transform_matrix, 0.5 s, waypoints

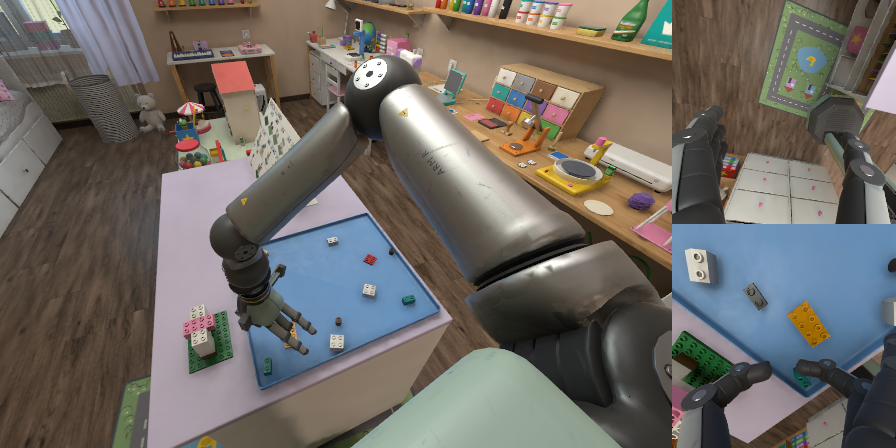R 458 -63 64, 1 1 -100, -77 -63 -1, 23, tips 0 -21 129, 23 102 129, 0 20 131, -23 103 129. L 422 557 331, 0 0 -100, 0 -100 0, 126, tips 0 76 145, 23 -74 147, 0 -74 147, -23 -74 147. Base. Head -32 43. Camera 125 -41 675, 62 -38 -69, -52 -85 0
right matrix: 0.635 -0.773 0.006 0.458 -0.773 -0.635 0.006 -0.063 -0.001 -0.009 -1.000 0.064; gripper: 0.023; thumb: 0.000 -0.021 0.129; index: 0.023 0.102 0.129; middle: 0.000 0.020 0.131; ring: -0.023 0.103 0.129
left matrix: 1.000 0.000 -0.002 0.422 0.000 -1.000 -0.002 0.557 -0.002 0.002 -1.000 0.331; gripper: 0.126; thumb: 0.000 0.076 0.145; index: 0.023 -0.074 0.147; middle: 0.000 -0.074 0.147; ring: -0.023 -0.074 0.147
base: 0.000 0.000 0.000
head: -0.550 0.759

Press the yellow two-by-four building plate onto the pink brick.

right matrix: 0.948 -0.319 0.003 0.446 -0.319 -0.948 0.003 -0.098 0.002 -0.004 -1.000 0.038; middle: 0.000 0.019 0.130; ring: -0.023 0.102 0.130
left matrix: 1.000 0.000 -0.001 0.421 0.000 -1.000 -0.001 0.557 -0.001 0.001 -1.000 0.331
